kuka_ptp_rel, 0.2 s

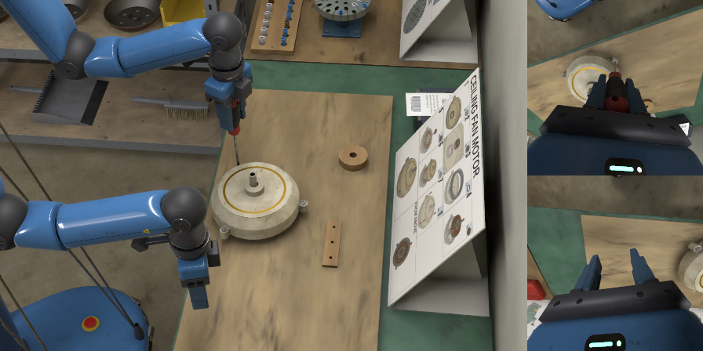R joints 2 9 95 0 -104 -11, 490 -230 139, 0 0 -100, -15 99 0, 52. L joints -7 18 94 0 -112 -26, 531 157 198, 0 0 -100, 54 84 0, 33. Torso joints 828. Base. Camera 717 -1154 1436, -7 68 -73, 100 4 -6

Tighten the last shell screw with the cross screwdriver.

L: PTP_REL {A1 0.09, A2 0.10, A3 -0.12, A4 0.18, A5 -0.10, A6 24.66}
L: GRIP(0.0)
